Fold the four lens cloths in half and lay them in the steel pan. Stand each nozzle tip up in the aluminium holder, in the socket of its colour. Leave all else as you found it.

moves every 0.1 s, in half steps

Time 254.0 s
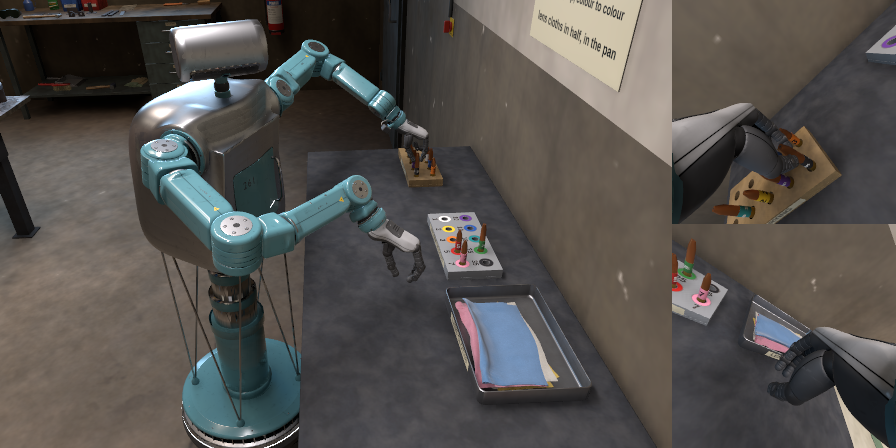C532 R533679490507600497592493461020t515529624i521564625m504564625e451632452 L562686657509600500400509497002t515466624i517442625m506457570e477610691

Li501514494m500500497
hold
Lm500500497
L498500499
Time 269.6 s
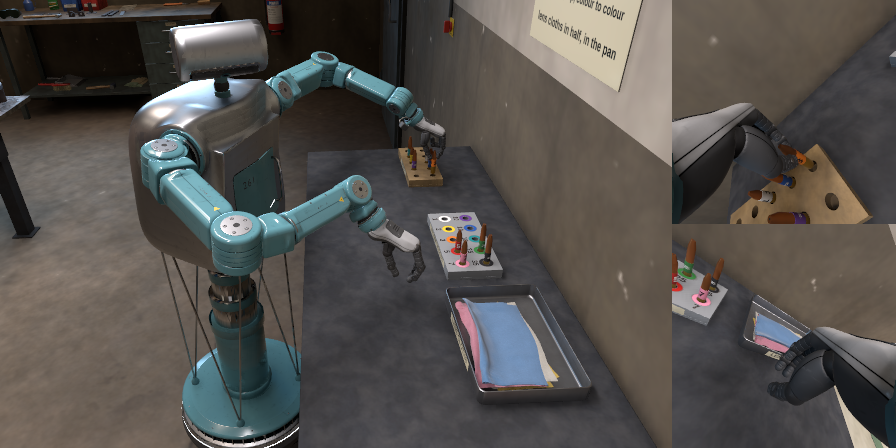C532 R533679490507600497592493461020t515529624i521564625m504564625e451632452 L576683658508600501400508497002t515465624i516442625m507455563e485618688

L500480500
hold
hold
L501480494
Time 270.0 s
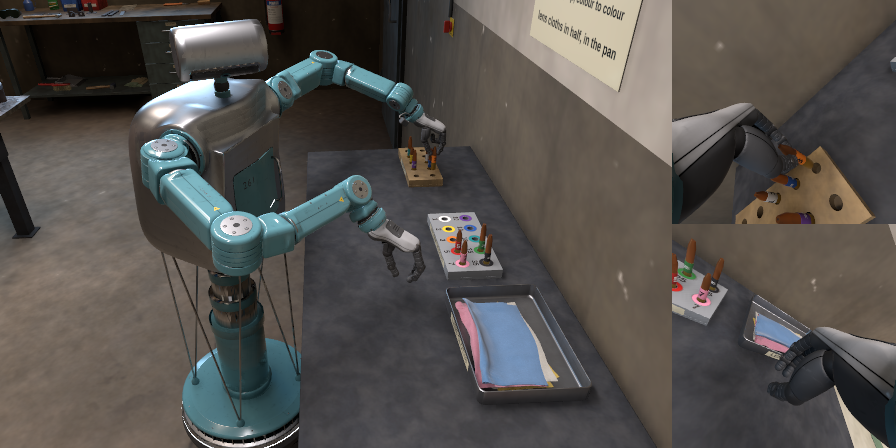C532 R533679490507600497592493461020t515529624i521564625m504564625e451632452 L576680658508600501400508497002t515465624i516442625m507455563e484617689

L501460485
L501456465
L501466441
L501480419
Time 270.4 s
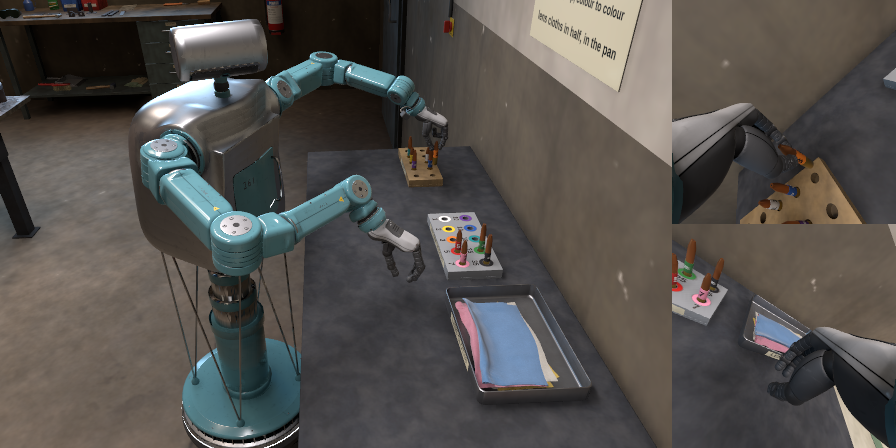C532 R533679490507600497592493461020t515529624i521564625m504564625e451632452 L576673650508600500400508497002t515465624i516441625m507455563e486618688

L499492407
L498500402500502500500e542548471
L498500400
L500502401500502500500
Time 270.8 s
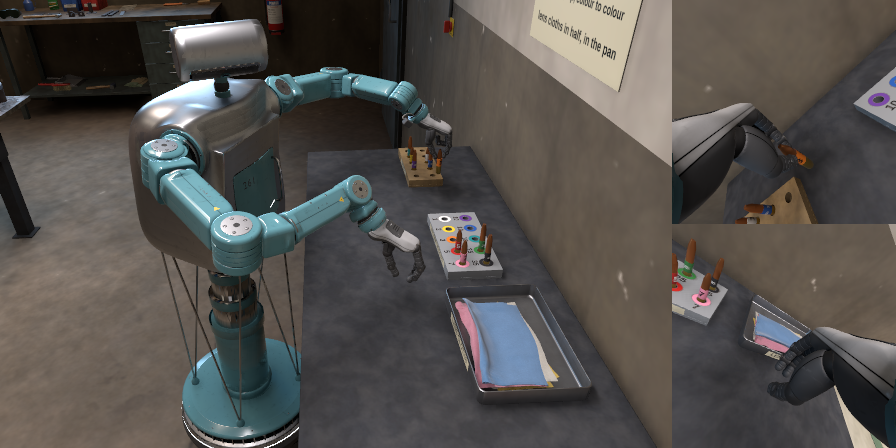C532 R533679490507600497592493461020t515529624i521564625m504564625e451632452 L576672630508600500400508498002t515465624i516441625m507455563e495629681

L499506402500502500500
L499510404498502499500
L499512407498502499500
L499514407500502500500
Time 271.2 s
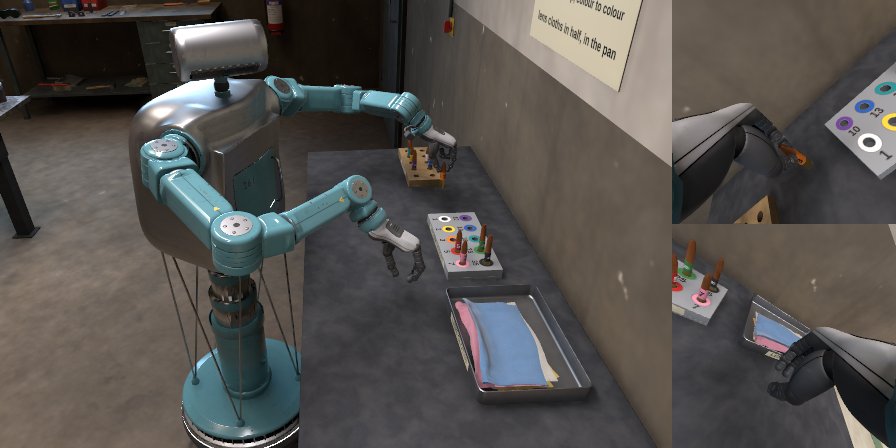C532 R533679490507600497592493461020t515529624i521564625m504564625e451632452 L575674609509600499400509499002t515465624i516441625m507455563e505639669

L500514405500502500500
L502512406498502499500
L501512408e533522429
L499512407498502499500e532516427
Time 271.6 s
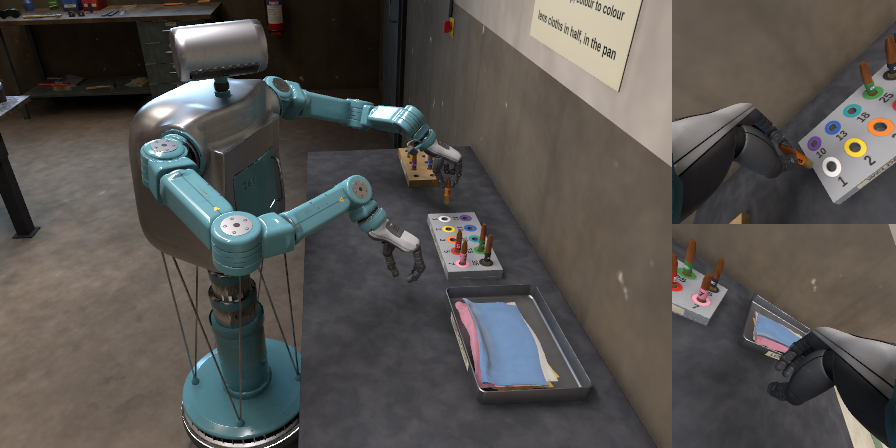C532 R533679490507600497592493461020t515529624i521564625m504564625e451632452 L576676589509600499400509500002t515465624i516441625m507455563e513646654

L500514405
L501514408500502500500
L501514412
L500518425498502499500
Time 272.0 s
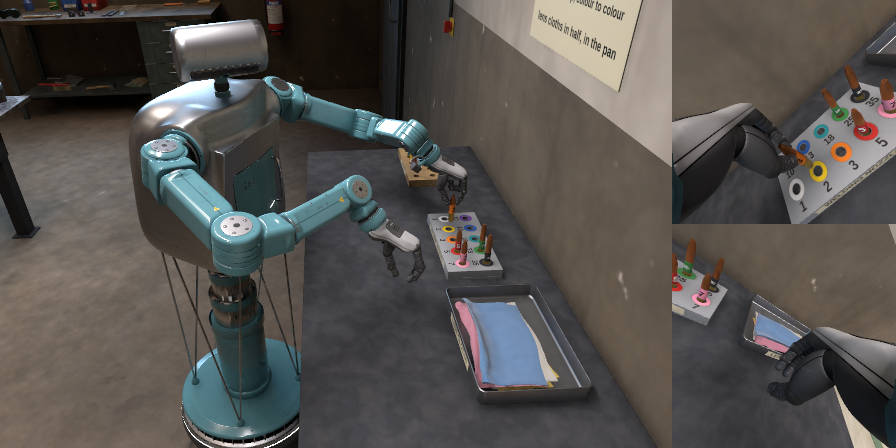C532 R533679490507600497592493461020t515529624i521564625m504564625e451632452 L576680569508600499400508502002t515465624i516441625m507455563e518649637

L499522440
L502526454
L501526465
L500516482
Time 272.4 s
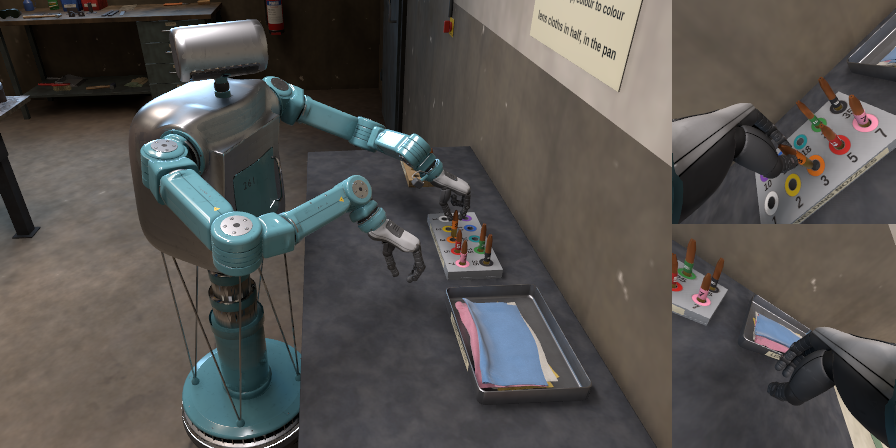C532 R533679490507600497592493461020t515529624i521564625m504564625e451632452 L576685559509600498400509502002t515465624i516441625m507455563e519652627

L500506496
hold
hold
L500504500t502486496
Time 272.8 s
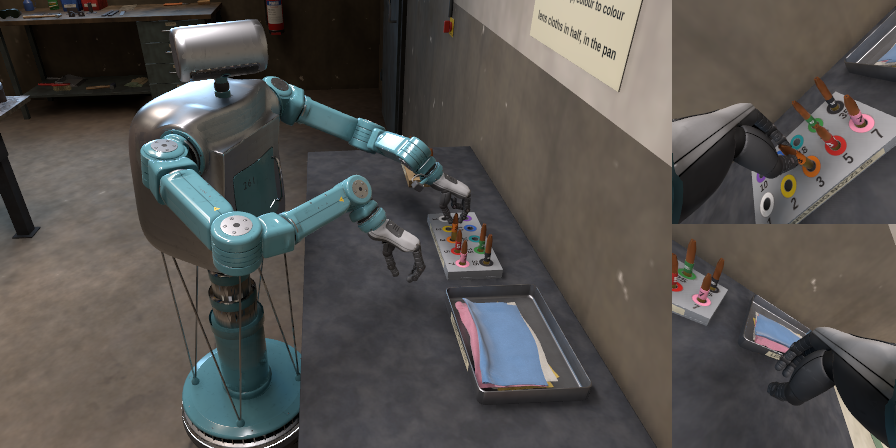C532 R533679490507600497592493461020t515529624i521564625m504564625e451632452 L576686558509600498400509502002t515465624i516441625m507455563e518652627

L499508502
L499512502
L499512502
L500514500
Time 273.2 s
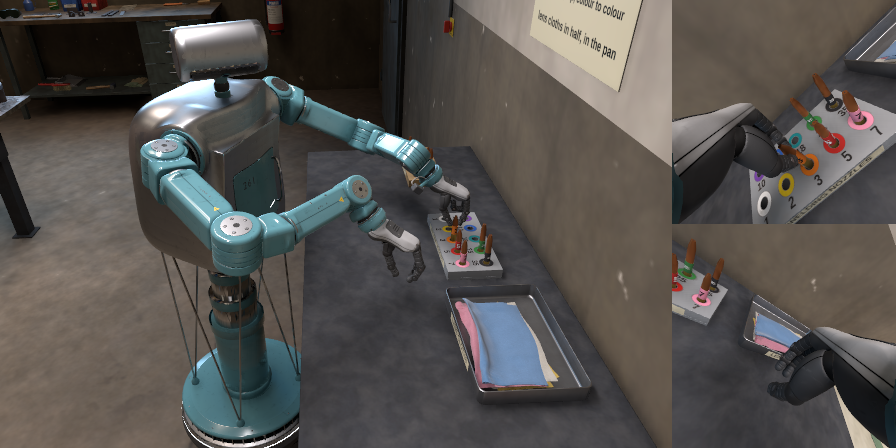C532 R533679490507600497592493461020t515529624i521564625m504564625e451632452 L576688558509600498400509502002t515465624i516441625m507455563e518653627

L500514500
L498514499
L500512500
L500508500
